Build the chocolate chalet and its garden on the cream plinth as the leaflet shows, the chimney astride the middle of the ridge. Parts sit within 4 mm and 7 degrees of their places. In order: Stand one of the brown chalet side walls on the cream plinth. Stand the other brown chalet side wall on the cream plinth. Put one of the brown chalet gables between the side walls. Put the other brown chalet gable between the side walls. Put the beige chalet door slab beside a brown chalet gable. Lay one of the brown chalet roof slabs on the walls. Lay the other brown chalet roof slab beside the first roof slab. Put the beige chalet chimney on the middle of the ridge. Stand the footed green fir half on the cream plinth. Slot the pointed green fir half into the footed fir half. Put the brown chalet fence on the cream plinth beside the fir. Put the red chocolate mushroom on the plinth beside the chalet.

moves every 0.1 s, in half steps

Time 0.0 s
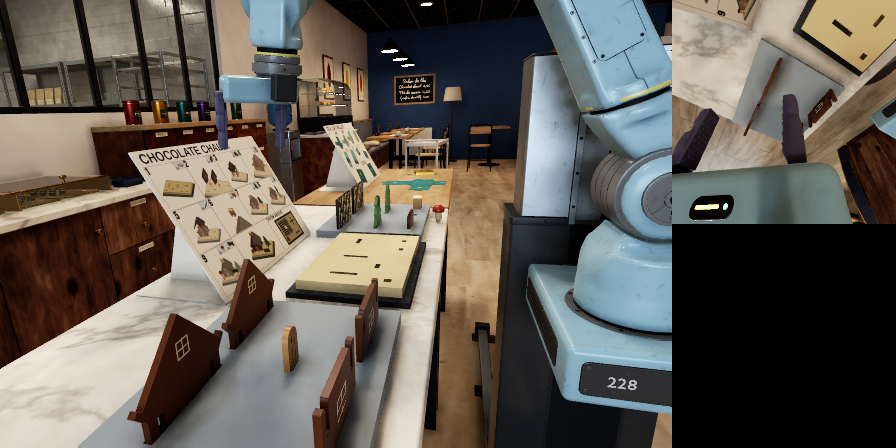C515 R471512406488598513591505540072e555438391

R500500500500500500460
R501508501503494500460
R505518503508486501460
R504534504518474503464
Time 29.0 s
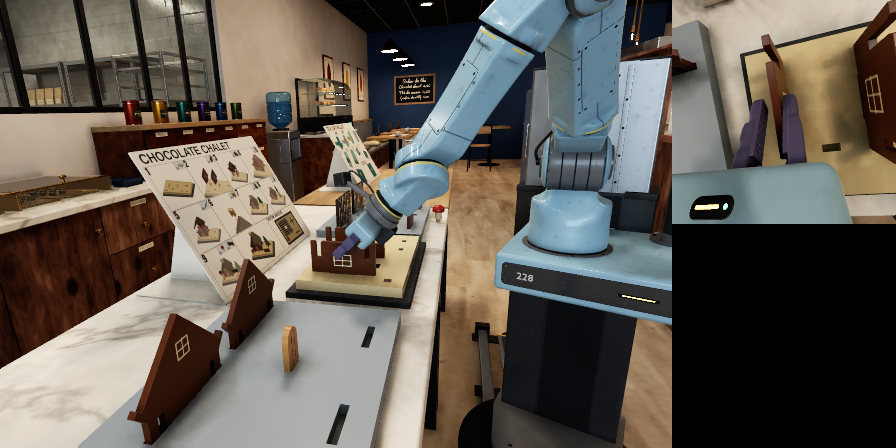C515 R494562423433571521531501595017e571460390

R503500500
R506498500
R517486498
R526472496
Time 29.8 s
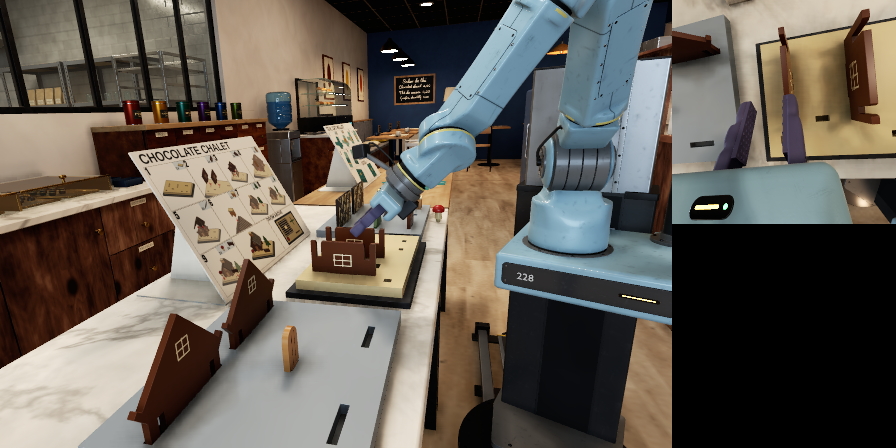C515 R502549419429569516523501597030e585451393

R482456471501472507500
R470470463501466510500
R462484454499464511500
R461494449498464510500e461494532
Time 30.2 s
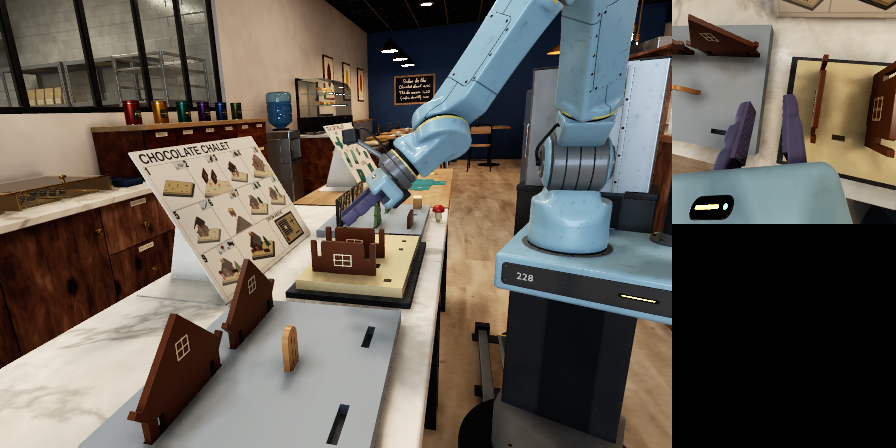C515 R495543410423564497498502600030e585446401

R457498445499462508500
R453498443498462507500
R451500442497462505500
R450500440497462505500
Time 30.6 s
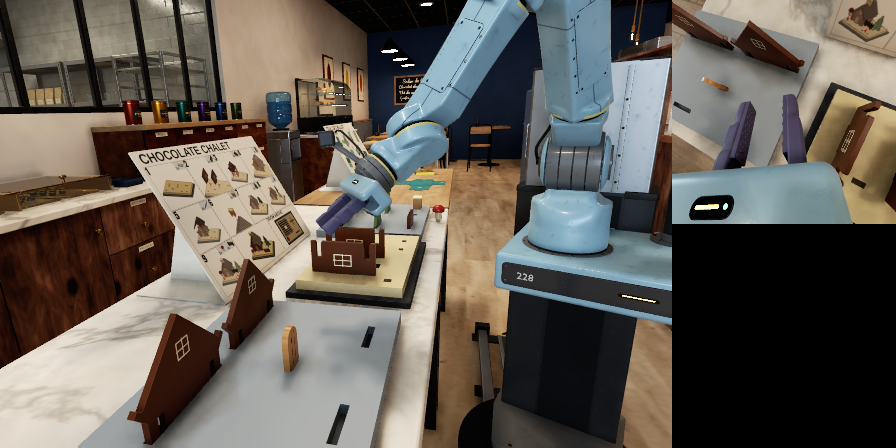C515 R485543398424560475470502595030e575447406

R450500440497462505500
R451500439497462503500
R450500440499462501500
R451502442500462500500
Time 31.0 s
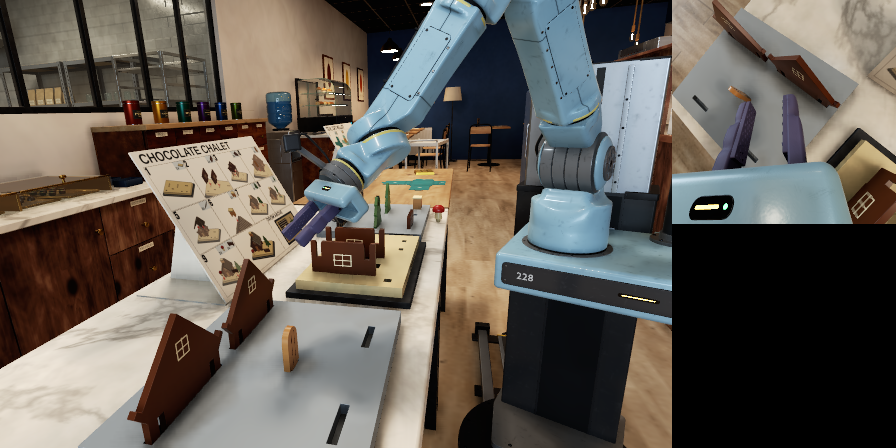C515 R474543384433558453444502583030e563451411

R453504440501462499500
R453506443500462497500
R453510443500464497500
R453512443503462497500
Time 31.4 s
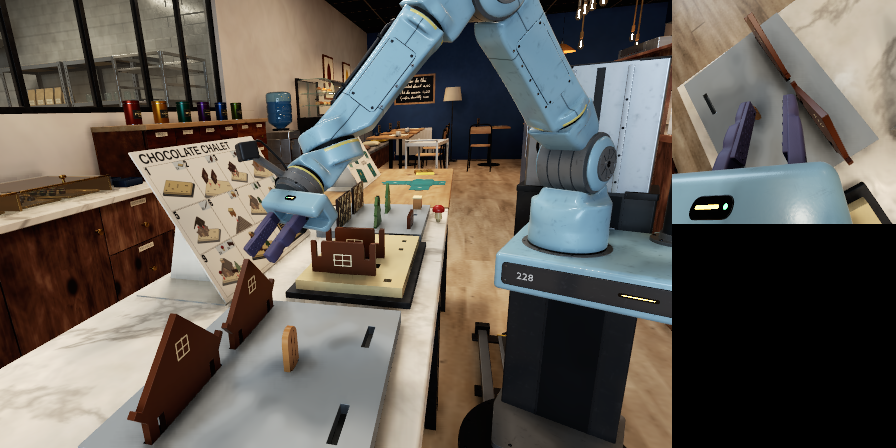C515 R464544371449559437423502564030e551458415

R454512445506462498500
R454512445506464498500
R455512443506464498500
R458514446506466498500
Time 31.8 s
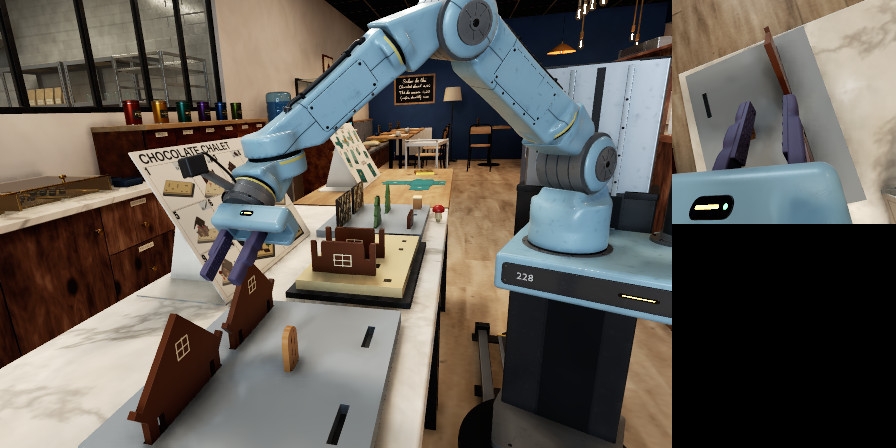C515 R454547359469563429409501540030e539471413

R463516455506472498500
R471518461504478499500
R482514471503486500500
R491510481
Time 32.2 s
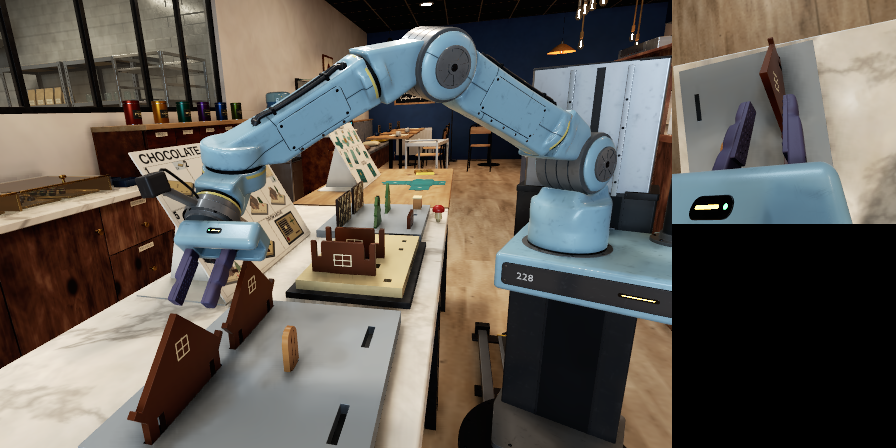C515 R448550352480566428404501527030e532485410

R496504490
hold
hold
hold
R500504494
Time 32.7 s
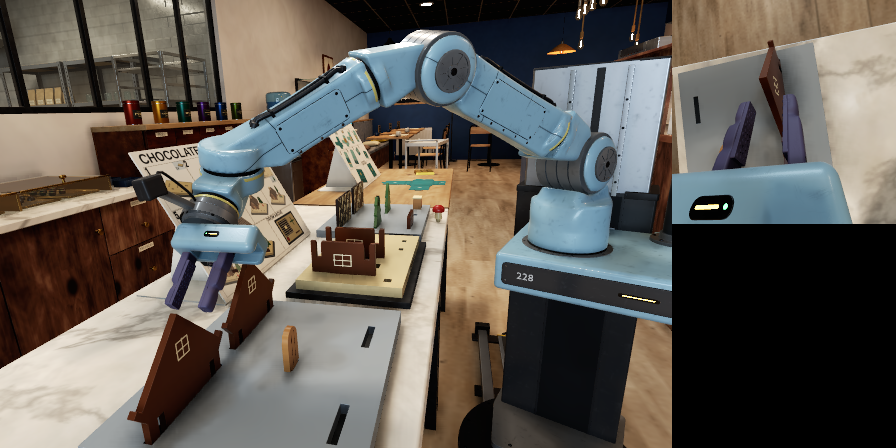C515 R448550351480566428404501527030e531487410

R501510486
R501518477
R500522473
R500520476
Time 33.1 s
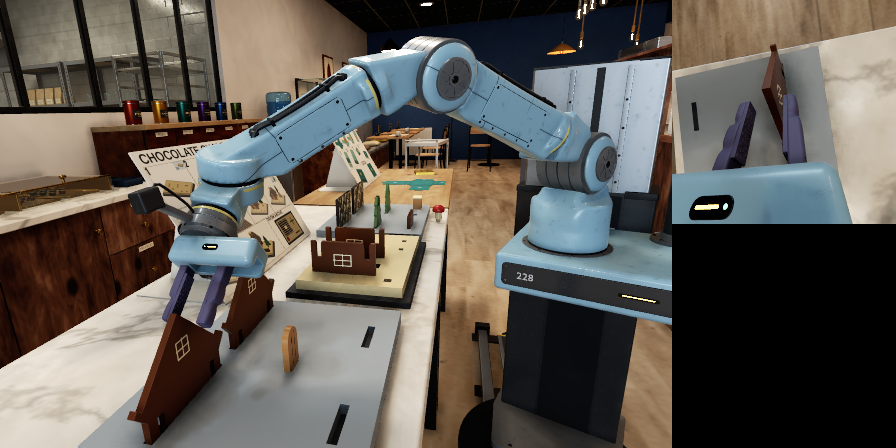C515 R448554347480566428404501527030e531490407

R504516480
R505510488
R503506492
hold
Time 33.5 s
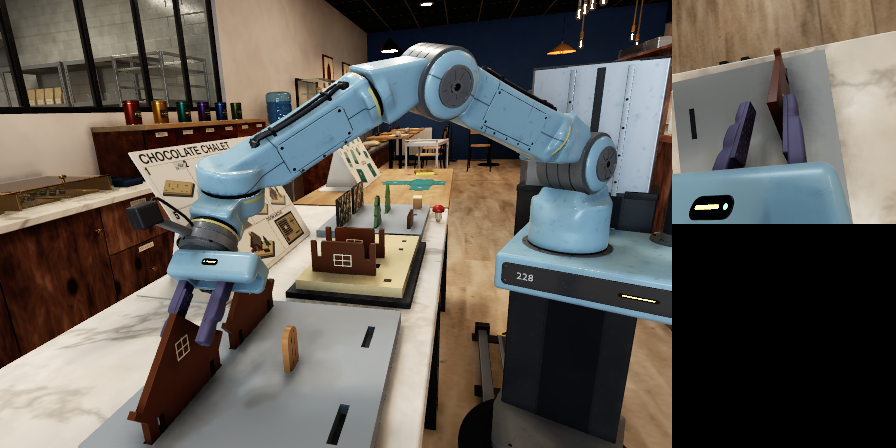C515 R449556344480566428404501527030e531492406

hold
R500500500500498500478
hold
R500500500
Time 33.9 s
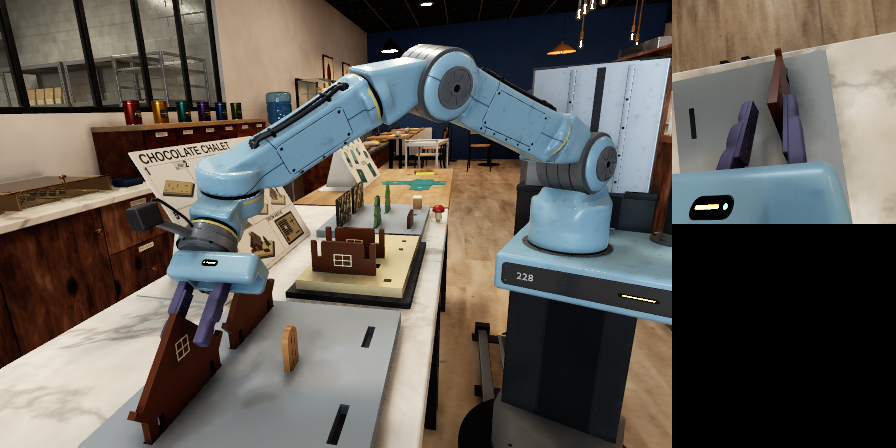C515 R449556343481566427404501526023e531492406

hold
hold
R500500500500500500497
hold
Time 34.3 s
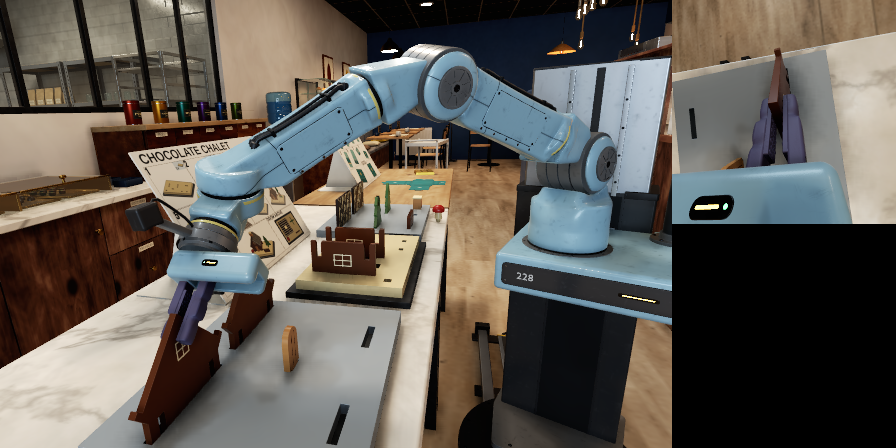C515 R449556343481566427404501526007e531492406

hold
R500494500
R500486500
R500472500
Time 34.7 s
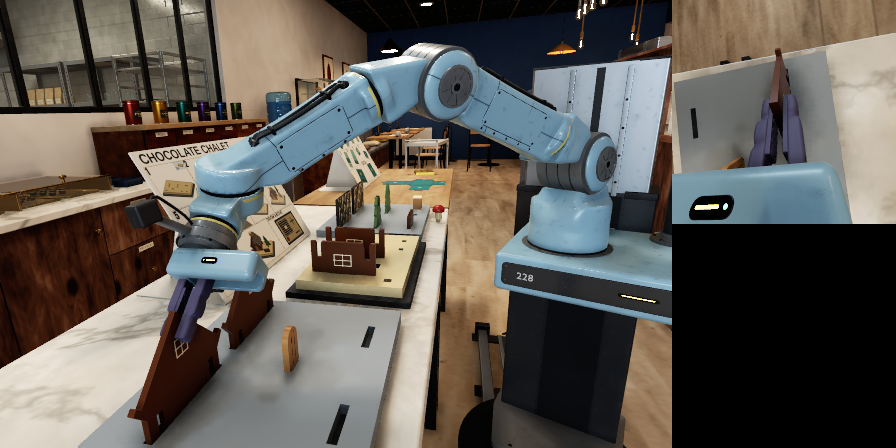C515 R449555343481566427404501526006e531491406

R501458501
R504438507497502500500
R505420512494502502500
R506406516490500504500
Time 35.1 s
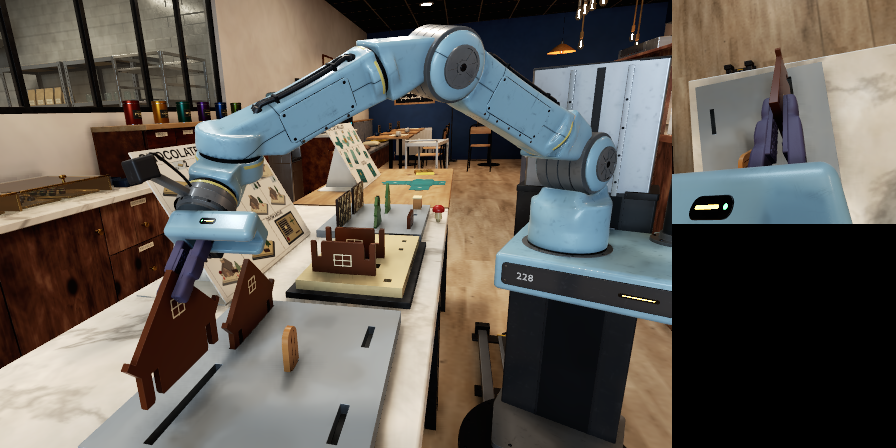C515 R450542345479564426404501527006e534484408

R509406522490500504500
R513416533491502502500
R521432545491502502500
R527458564491500502500
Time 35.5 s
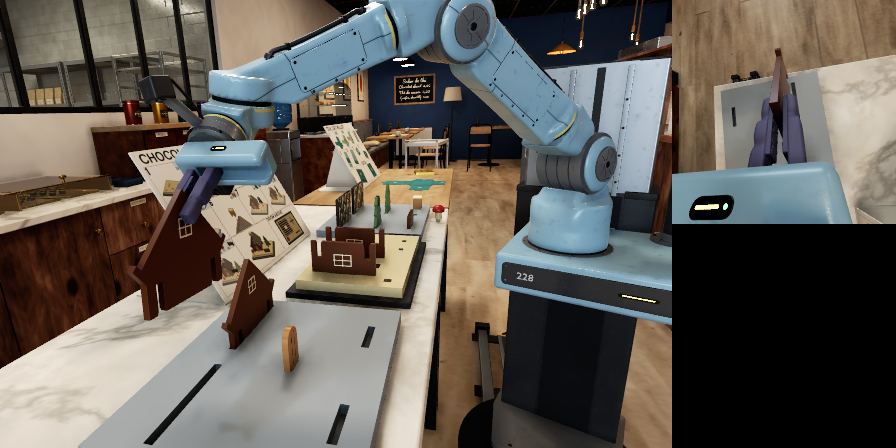C515 R453524352477558422404500528006e539471414

R535478579493500501500
R538490589496502501500
R541496592
R541502595
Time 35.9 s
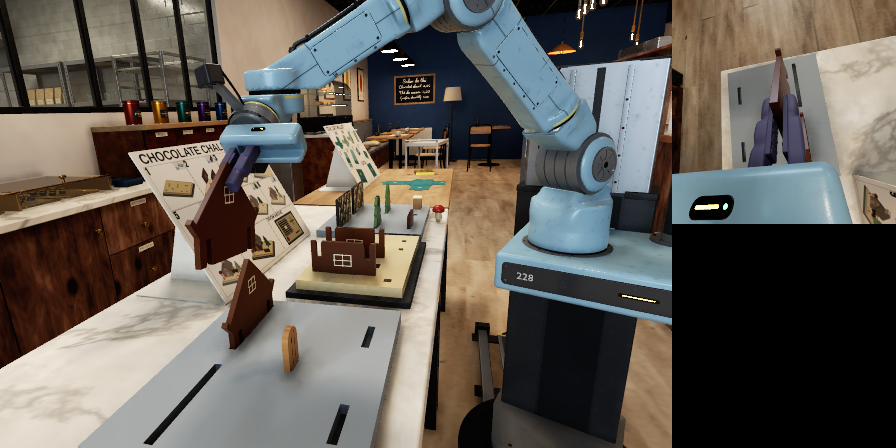C515 R461521370476555420404500529006e546458425

R542502596501500499500
R542504596506500498500
R542508596509502498500
R541514597509502498500
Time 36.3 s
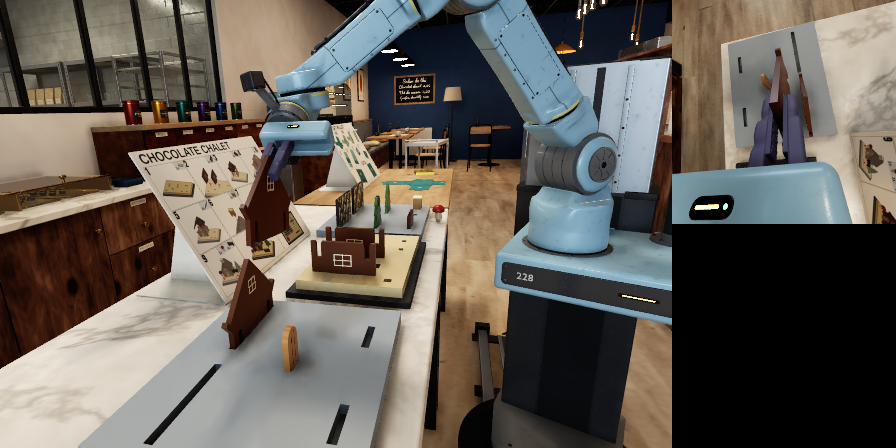C515 R470522391476558422405500530006e553450434

R539516596510500496500
R536518586510500496500
R532520576510500496500
R523516557507500496500
